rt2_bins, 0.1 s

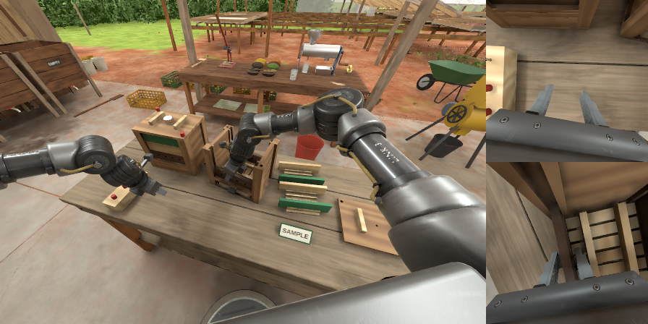R 601 -43 922, 20 25 -95, 79 -61 0, 30. L 577 258 928, 33 -12 -94, -59 -80 -11, 52. Base. Head -11 45. Camera 130 -15 1480, 69 -13 -71, -18 -98 0

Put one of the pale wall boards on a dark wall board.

0 128 128 135 128 128 128 186 128 128 128 128 128 128 135 128 128 128 128 128
